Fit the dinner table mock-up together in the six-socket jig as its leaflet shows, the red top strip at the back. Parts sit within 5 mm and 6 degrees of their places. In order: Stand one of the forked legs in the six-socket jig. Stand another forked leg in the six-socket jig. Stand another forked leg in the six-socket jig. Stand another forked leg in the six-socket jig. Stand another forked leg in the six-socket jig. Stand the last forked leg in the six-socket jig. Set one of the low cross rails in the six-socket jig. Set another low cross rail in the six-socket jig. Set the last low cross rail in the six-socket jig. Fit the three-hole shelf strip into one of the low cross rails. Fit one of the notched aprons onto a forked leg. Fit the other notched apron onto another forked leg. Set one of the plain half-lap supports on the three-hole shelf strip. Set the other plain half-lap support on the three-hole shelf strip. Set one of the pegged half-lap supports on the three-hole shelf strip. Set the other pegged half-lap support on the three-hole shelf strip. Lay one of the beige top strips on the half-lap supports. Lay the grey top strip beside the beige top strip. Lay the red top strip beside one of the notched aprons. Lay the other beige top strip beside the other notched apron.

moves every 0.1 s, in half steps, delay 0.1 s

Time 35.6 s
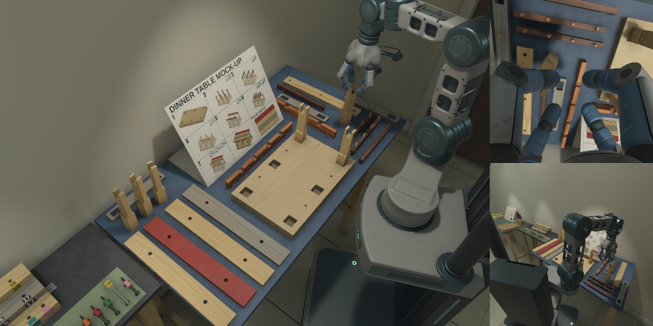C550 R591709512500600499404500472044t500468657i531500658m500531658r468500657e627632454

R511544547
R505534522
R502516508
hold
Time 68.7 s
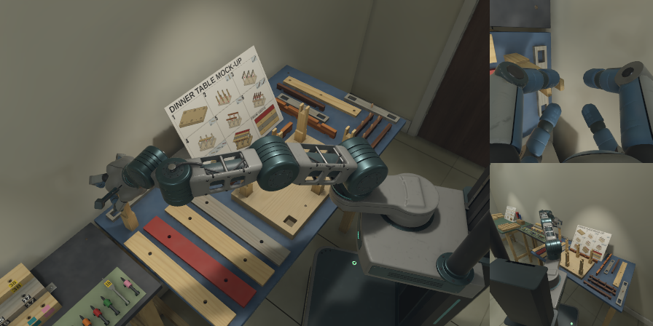C550 R413714408445574539499452588046t500467658i533500657m500533657r468500658e515671392

R498564502e501530518
R500560500e503528516
R502550500
R500538500
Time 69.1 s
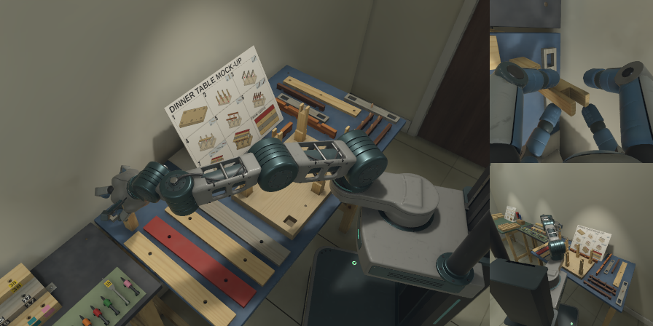C550 R413726409445574540499452588046t500467658i533500657m500533657r468500658e515676395

R500526500
R500514500
hold
hold
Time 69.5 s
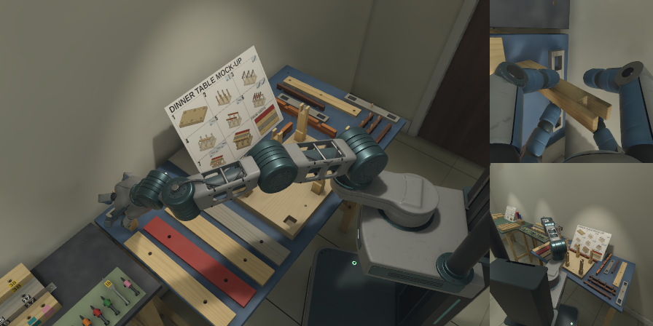C550 R413732409445574539499452588046t500467658i533500657m500533657r468500658e515678396

hold
Rt500512500i488500500m500489501r513500500
hold
Rt500513500i488500500m500489500r513500500
Rt500500499i494500500r501500500
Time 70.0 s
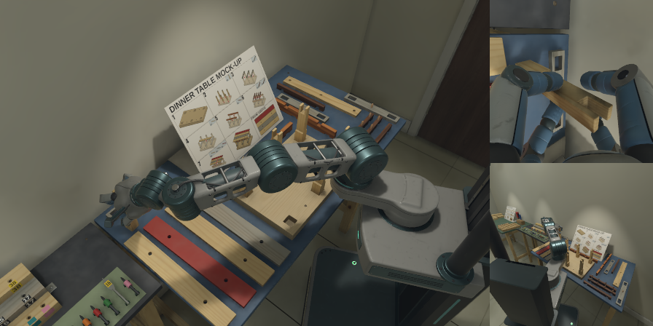C550 R413732409445574539499452588032t500476658i526500658m500526658r475500658e515678396

Rt500505497i494500497m500493497r508500496
R500500500t500511494i485500492m500483492r519500490
Rt500518491i476500486m500475486r528500484
Rt500518491i474500485m500473485r529500484
R500496500
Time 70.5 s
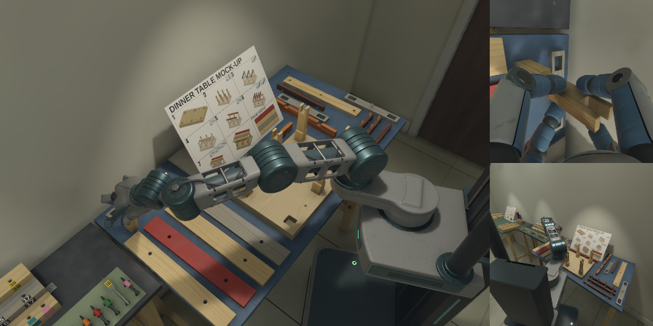C550 R413732409445574539499452588025t500478657i521500657m500522657r478500658e515678396

R500492500
R504478502
R514460505
R531450512
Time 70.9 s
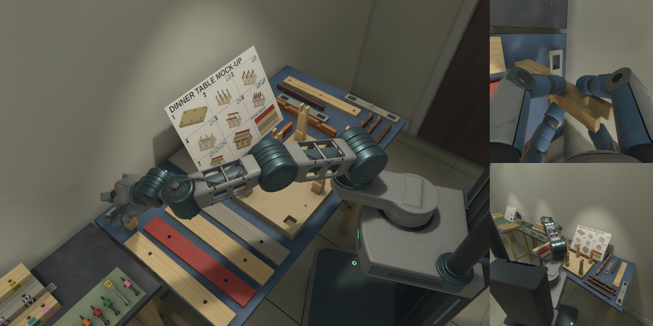C550 R413729409445574539499452588025t500479657i521500657m500522657r478500658e515677396

R555452521
R578464531500502500500
R594480534e577460555
R602490532500502498500
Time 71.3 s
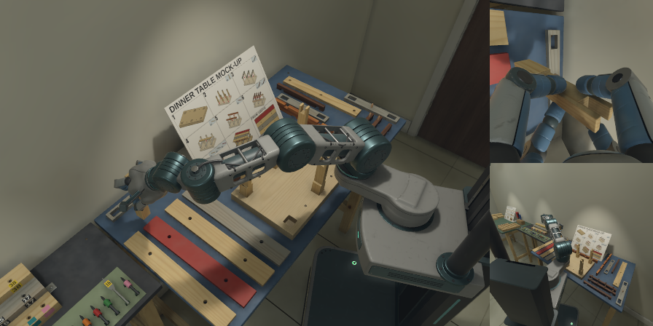C550 R429720414444573540499452588025t500479657i521500657m500522657r478500658e529666406

R605494528
R607494522498504498500
R607494518
R607494516
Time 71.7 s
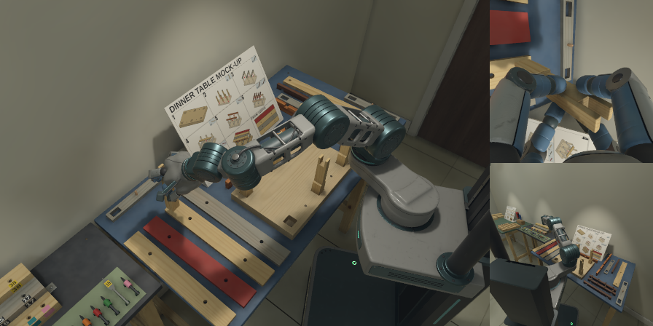C550 R448719419445573540501452588025t500479657i521500657m500522657r478500658e543660413

R609494512500502498500
R610494506
R608494502500504498500
R608494498
